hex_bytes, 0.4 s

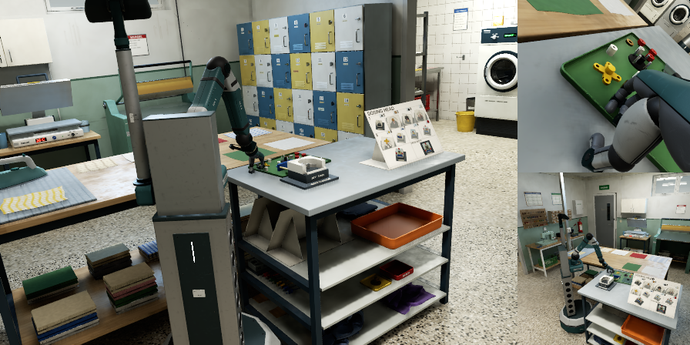R -61 623 2041, -10 99 9, 64 0 77, 21, tips 17 22 106, 17 71 108, 6 43 74. Base. Camera 624, -2 29 96, 100 8 0

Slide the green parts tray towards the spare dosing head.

87764B81480D824799CAE80080080080380280F800800800800800800
